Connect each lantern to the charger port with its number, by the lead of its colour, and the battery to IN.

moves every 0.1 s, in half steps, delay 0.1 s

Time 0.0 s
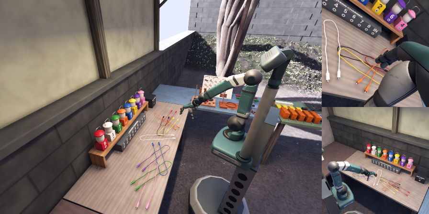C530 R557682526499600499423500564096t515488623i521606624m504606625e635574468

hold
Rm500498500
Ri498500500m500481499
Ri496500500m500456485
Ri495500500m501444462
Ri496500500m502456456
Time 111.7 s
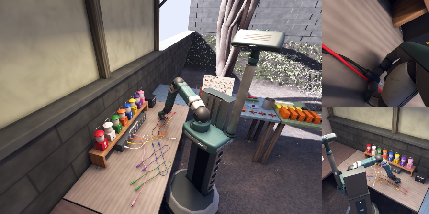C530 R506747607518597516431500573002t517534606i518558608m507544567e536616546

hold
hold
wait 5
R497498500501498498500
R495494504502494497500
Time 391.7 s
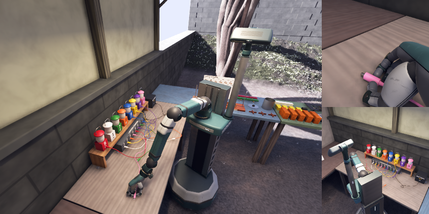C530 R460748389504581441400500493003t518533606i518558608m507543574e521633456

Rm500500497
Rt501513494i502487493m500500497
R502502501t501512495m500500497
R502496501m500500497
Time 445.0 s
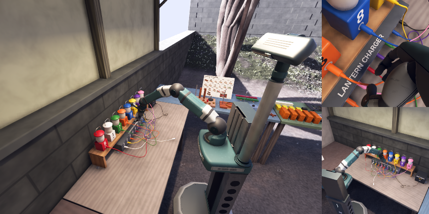C530 R447707532467583454511551585011t517529607i518565608m506544574e526604486

R554518500498428472500
R554520500494428474500
R553520499493428475500
R550518496491426479500
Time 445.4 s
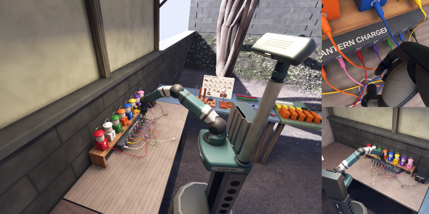C530 R460711532510583446476555580011t517529607i518565608m506544574e527609489

R551518495487424481500
R551520495486424482500
R551520495482426484500
R552520493479426488500
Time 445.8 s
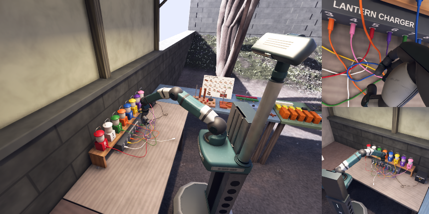C530 R473715531549574454446567551011t517529607i518565608m506544574e526615493

R550520492478426489500
R550520492474426491500
R550520492473426493500
R551518490471428496500
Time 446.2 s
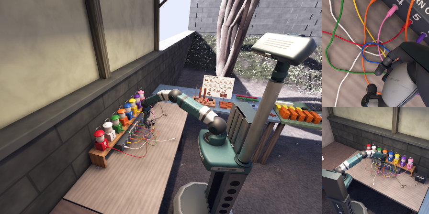C530 R485718530573564476435576504011t517529607i518565608m506544574e525621494

R553518489468430497500
R550520489466430500500
R550520489463430503500
R551518488460432503500
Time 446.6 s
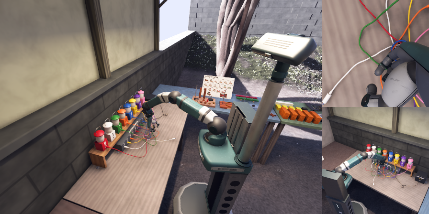C530 R496723529579561501446570454011t517529607i518565608m506544574e525623496

R552518486459434505500
R551518488457436508500
R551518488455438512500
R552518486452440512500
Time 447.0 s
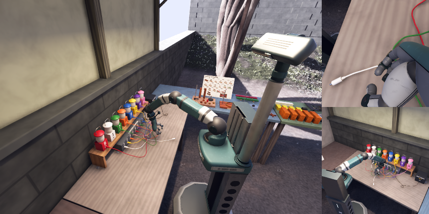C530 R507727527570569517475546415011t517529607i518565608m506544574e526624497

R554518487451444514500
R551518488450446518500
R548520488451452519500
R540522489458462517500
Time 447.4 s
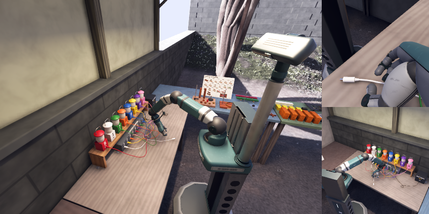C530 R518731524554583514508511401011t517529607i518565608m506544574e529625500

R523528492474478508500
R508532496490492503500
R500522500
R500508500500500500500
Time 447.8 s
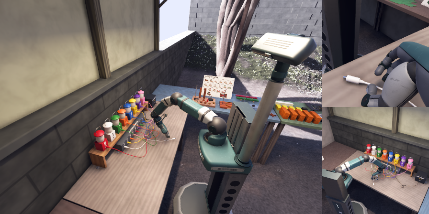C530 R520737523549587509518500402011t517529607i518565608m506544574e529630502

R500500500
hold
R500500500
R508504499500500503500
R520510497499500504500
